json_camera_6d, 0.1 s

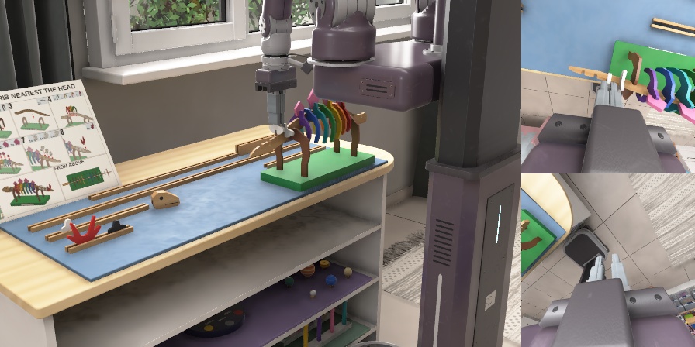R 533 -303 1752, 2 95 31, 95 -11 29, 16. L 38 -133 1546, 2 95 32, 69 -24 68, 5. Base. Camera 1280, -2 -95 -31
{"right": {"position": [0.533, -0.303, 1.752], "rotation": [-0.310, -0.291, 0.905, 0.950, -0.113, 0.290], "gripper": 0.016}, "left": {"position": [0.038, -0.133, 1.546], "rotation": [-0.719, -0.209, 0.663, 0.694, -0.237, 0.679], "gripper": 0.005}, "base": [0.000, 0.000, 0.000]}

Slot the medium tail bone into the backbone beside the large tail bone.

{"right": {"position": [0.533, -0.303, 1.752], "rotation": [-0.310, -0.291, 0.905, 0.950, -0.113, 0.290], "gripper": 0.016}, "left": {"position": [0.039, -0.128, 1.547], "rotation": [-0.720, -0.211, 0.661, 0.694, -0.239, 0.679], "gripper": 0.000}, "base": [0.000, 0.000, 0.000]}
